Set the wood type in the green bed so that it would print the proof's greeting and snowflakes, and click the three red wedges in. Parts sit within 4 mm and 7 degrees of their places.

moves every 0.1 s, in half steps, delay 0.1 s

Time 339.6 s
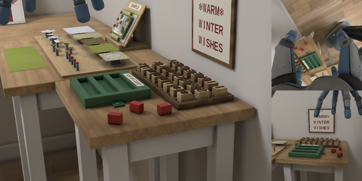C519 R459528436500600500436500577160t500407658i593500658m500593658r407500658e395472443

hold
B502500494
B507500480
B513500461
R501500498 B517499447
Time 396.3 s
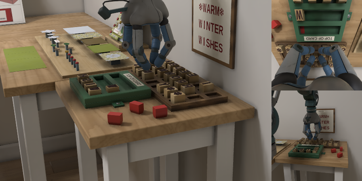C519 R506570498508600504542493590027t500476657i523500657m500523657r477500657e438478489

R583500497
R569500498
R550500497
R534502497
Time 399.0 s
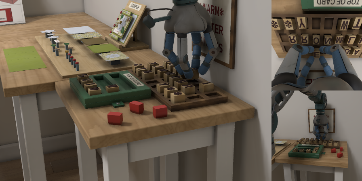C519 R526574497510599504542492590030t500475658i525500658m500525657r475500657e450489490

R453476506t500501499
R430486508r501500500
R410494511
R401498513m500499500
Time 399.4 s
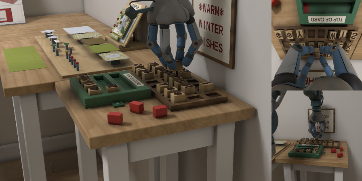C519 R512570499511599504542492590030t500475657i525500658m500525657r475500658e439478490

R397500514t500502500
R395500513i498500499
R395500513
R397502514e423474488
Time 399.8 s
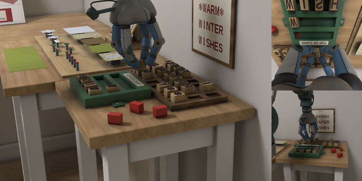C519 R489570502511599504542492590030t500476658i524500658m500525658r475500658e421469490

R397502514
R397500512
R408502513
R418504511
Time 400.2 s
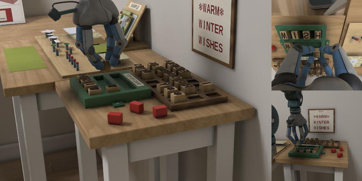C519 R468571505511599504542492590030t500476658i524500658m500525658r475500658e403466487

R438506508r502500499
R455510507
R476514504
R491516502
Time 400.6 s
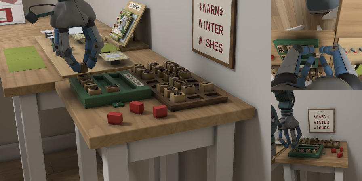C519 R458573506511599504542492590030t500476658i525500658m500525658r476500657e395466485

R498514501t500501499
Rm500498499
R500502500
hold
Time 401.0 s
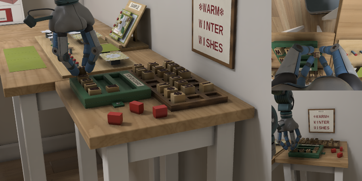C519 R457575506510599504542492590030t500476657i525500658m500524657r476500657e397465486

hold
R502500492500498500500t500501500
R506500485500496500500i497500499
R509500475
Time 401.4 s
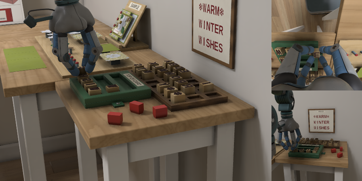C519 R458575505510599504541492591029t500476657i524500657m500524657r476500657e397465485

R512500470r501500500
R513500468
R511502468
R511502468
